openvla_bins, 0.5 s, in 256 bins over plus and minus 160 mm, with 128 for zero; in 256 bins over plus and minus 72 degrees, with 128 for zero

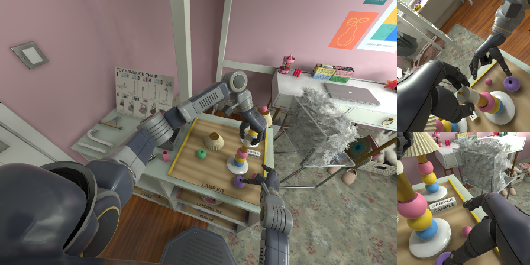R 250 183 623, -28 2 96, 87 -42 26, 96, tips 15 -12 123, 24 104 125, 6 106 125, -10 40 66, -22 39 60. L 201 25 572, -1 66 75, -85 -40 34, 27, tips 15 -25 124, 24 -68 125, 6 -68 125, -10 -41 57, -21 -40 52. Base. Camera 677, 1 -66 -75

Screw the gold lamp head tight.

128 128 128 128 128 128 255 128 128 128 128 128 128 128 128 128 128 128 128 128 128 128 128 128 127 127 148 150 33 128 129 128 128 128 128 128 128 128 127 127 127 128 128 128 128 128 128
